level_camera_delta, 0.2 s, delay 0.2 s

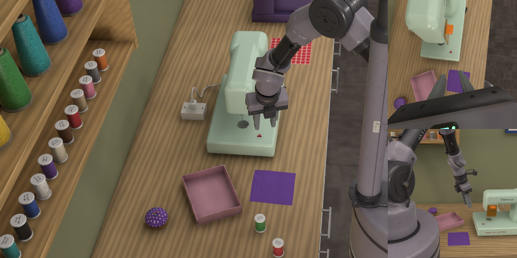R 60 1307 1369, -6 96 28, 99 2 15, 36. Camera 2380, -8 69 72, 99 11 0

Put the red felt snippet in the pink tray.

R495573566514486502500
